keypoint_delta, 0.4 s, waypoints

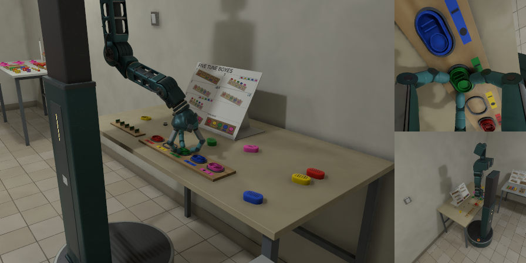R -47 481 1185, -3 100 1, -96 -3 29, 41, tips 0 -31 136, 24 14 137, -24 14 137. Base. Camera 495, 0 32 95, 100 0 0

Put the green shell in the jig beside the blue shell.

R500500500513501496487500504t500495507i507504505m492504505
